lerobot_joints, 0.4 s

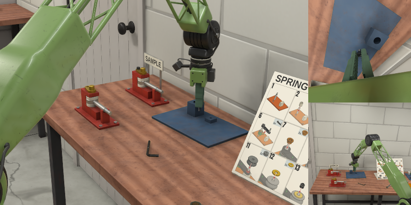R joints 8 52 86 0 42 -108, 967 -131 54, 0 0 -100, 99 17 0, 12. Torso joints 703. Base. Camera -493 -606 666, 86 37 -36, 40 -92 0
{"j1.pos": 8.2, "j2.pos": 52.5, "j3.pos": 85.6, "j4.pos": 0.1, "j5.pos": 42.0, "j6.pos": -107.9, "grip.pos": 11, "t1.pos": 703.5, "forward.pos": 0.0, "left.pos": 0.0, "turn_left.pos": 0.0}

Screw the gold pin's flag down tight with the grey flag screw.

{"j1.pos": 3.5, "j2.pos": 49.6, "j3.pos": 88.5, "j4.pos": 0.0, "j5.pos": 41.8, "j6.pos": -119.9, "grip.pos": 7, "t1.pos": 703.4, "forward.pos": 0.1, "left.pos": 0.0, "turn_left.pos": 0.0}
